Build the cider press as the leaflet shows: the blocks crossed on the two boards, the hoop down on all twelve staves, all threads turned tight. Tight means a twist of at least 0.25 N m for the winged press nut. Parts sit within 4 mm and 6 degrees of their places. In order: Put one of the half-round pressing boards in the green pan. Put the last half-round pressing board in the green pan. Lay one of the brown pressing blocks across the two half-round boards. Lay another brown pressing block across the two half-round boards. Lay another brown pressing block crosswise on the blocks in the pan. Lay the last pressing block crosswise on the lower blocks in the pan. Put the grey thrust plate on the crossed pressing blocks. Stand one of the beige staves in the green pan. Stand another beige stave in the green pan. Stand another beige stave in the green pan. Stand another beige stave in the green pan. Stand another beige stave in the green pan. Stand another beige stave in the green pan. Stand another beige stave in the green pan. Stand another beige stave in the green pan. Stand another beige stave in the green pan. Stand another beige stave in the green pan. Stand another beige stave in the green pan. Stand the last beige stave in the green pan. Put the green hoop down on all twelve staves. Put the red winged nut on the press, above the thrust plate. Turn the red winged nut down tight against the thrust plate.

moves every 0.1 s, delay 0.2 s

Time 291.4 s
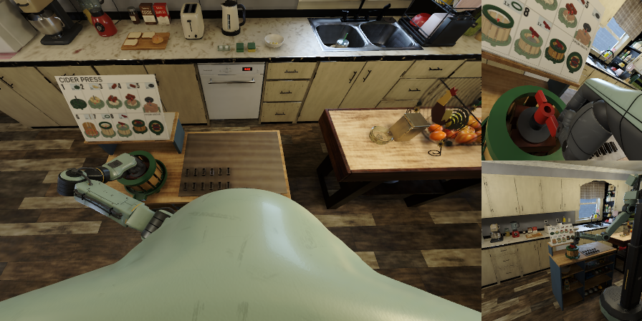C560 R377687342502599515550486585000t528553597i523560650m508552590r486548580e442642271

R479500524i500497499
R490500530i501495498
R503499534i501496499
R515500533
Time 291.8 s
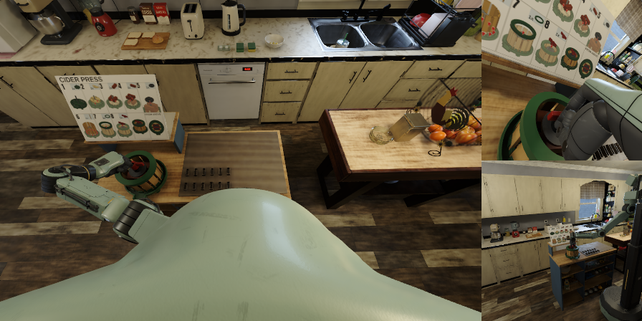C560 R364687347503599515550485585000t528553597i523560650m508552590r486548580e430628277

R528500524
R535500511i499501500
R536501495
R531501482i499501500
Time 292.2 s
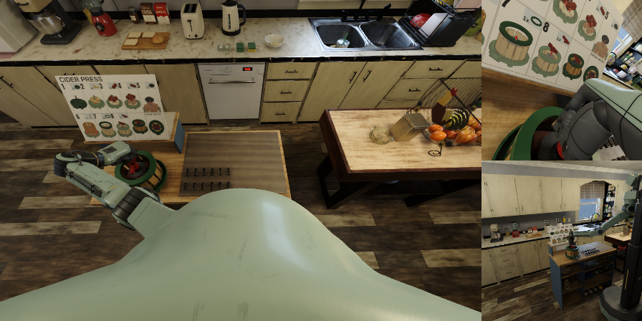C560 R370687360503599514550486586000t528552597i524555648m508552590r486548580e432628283

R521501471i499502501
R509501464
R493501463
R480501469
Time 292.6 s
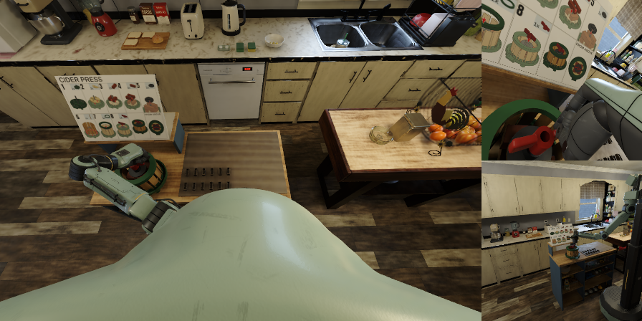C560 R382687354502599515550486586000t528552597i523556649m508552590r486548580e445642276

R468501482
R464501495
R467500509
R474500520i500497499
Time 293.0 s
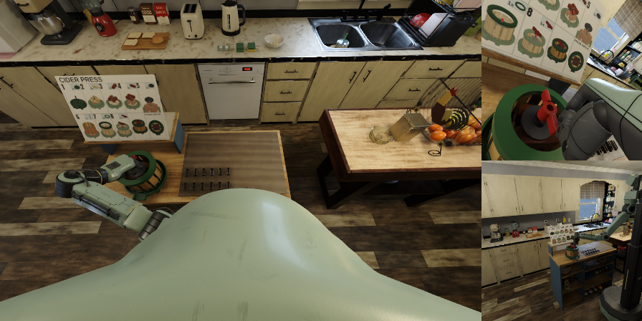C560 R375687342503599515550485585000t528553597i523560650m508552590r486548580e441641271

R485500529i500497499
R497499535
R512500534
R525501529i500501500
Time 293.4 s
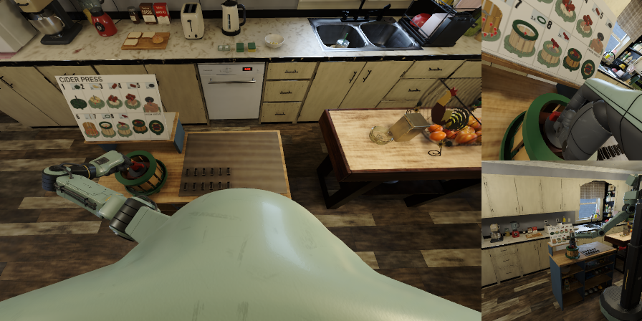C560 R364688349503599515550485585000t528553597i523556648m508552590r486548580e429626278

R531501516
R533500501
R531500489i499500500
R526501477i499501501
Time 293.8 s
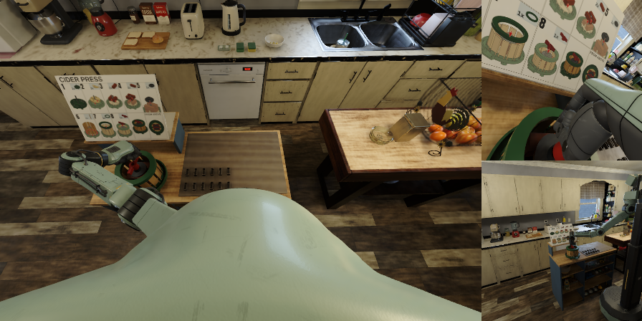C560 R372688361503599514550486586000t528553597i524555648m508552590r486548580e434630282

R516502467
R502502462
R489501465i500501500
R480500476
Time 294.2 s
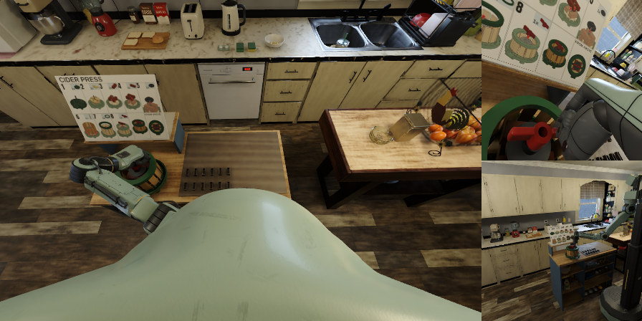C560 R383688352502599515550486586000t528553597i523558649m508552590r486548580e446643275

R477500487
R481500494
R486500498i499502501
R490499500
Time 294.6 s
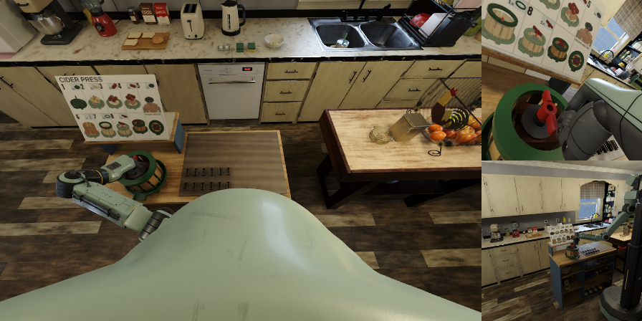C560 R376688342503599515550485585000t528553597i523558649m508552590r486548580e442642271

R492499501i499501500
Ri500499500
hold
R498500502i501495498
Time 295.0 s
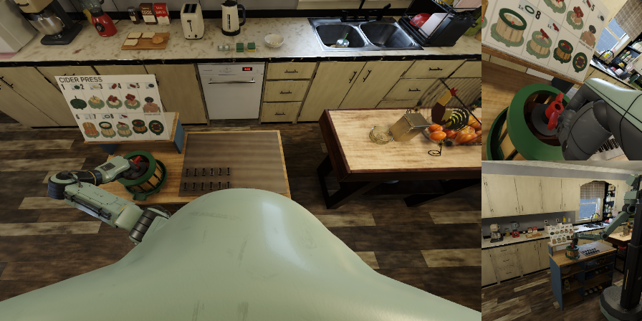C560 R371688341503599515550486585000t528553597i523560650m508552590r486548580e437638272

Ri500498499
R500499501i500497499
R506499501i500497499
R510493501i500496499
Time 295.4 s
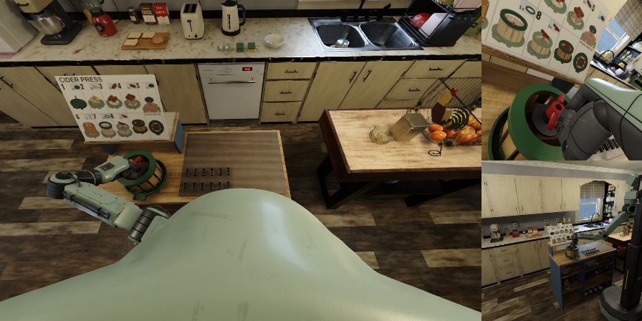C560 R371688341503599515550486585000t528553597i523559649m508552590r486548580e437638272

R509478500i500499500
R508466498i500501501
R510461494
R513465490
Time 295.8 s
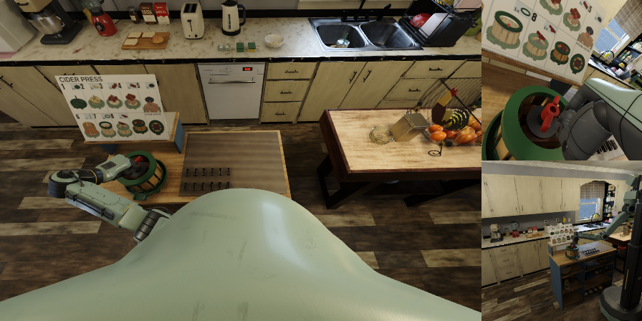C560 R374684341502599515550486586000t528553597i523557649m508552590r486548580e440640271

R513474489
R511484492
R506493496
hold
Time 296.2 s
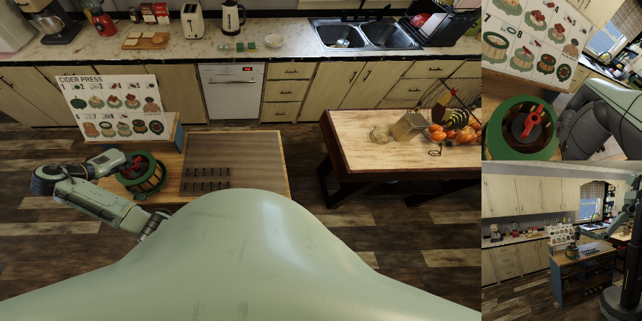C560 R379669338502599515550486586000t528553597i523557649m508552590r486548580e442643270

hold
hold
Rt499500501i500502501
Rt499500515i498516504m500500509r500499503
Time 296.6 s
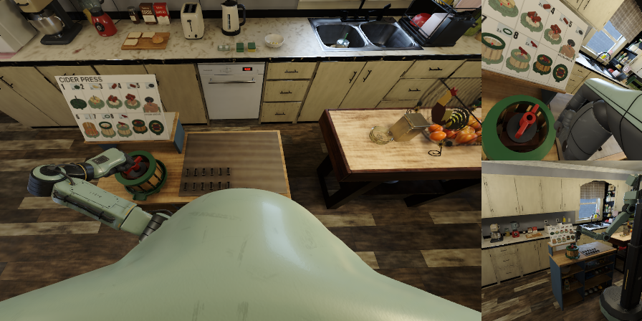C560 R380667337503599515550486586000t528553597i523557649m508552590r486548580e443643269

Rt496483541i500533505m499507531r500497521
Rt494452550i502555501m497537553r498523554
Rt493438535i504554497m498563549r497564561
Rt496454514i502537496m501557530r498579541
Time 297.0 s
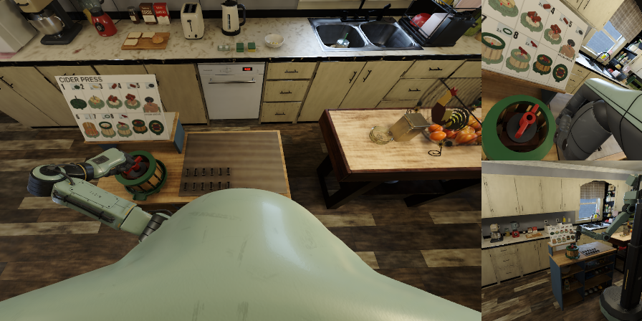C560 R380667337503599515550486586000t525548624i522577653m506554610r487545593e443643269

Rt498475499i503519495m499534507r500550514
Rt500490498i502506498m499519500r500521499
Rr500508499
hold
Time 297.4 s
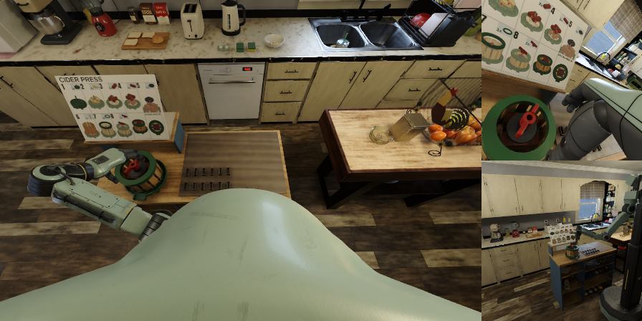C560 R380667337503599515550486586109t520491649i526623649m506616650r484619647e443643269

hold
hold
hold
hold
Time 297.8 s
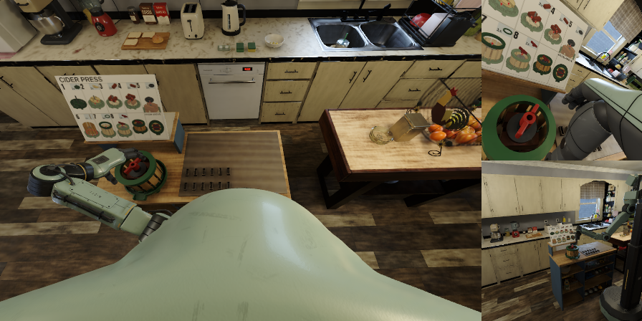C560 R380667337503599515550486586115t520487648i527625649m505625650r484626646e443643269

hold
hold
hold
hold
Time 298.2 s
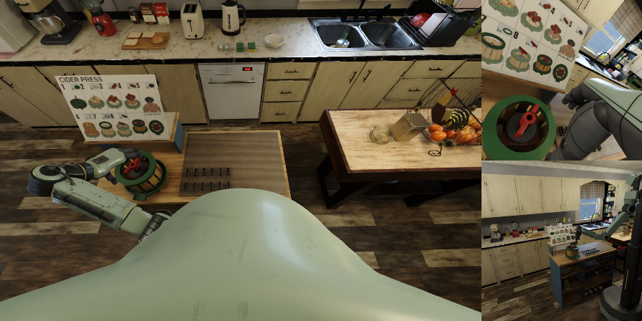C560 R380667337503599515550486586115t520487648i527625649m505625650r484626646e443643269

hold
hold
hold
hold
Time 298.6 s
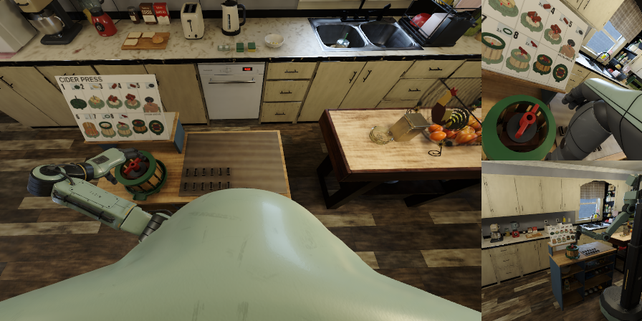C560 R380667337503599515550486586115t520487648i527625649m505625650r484626646e443643269

done
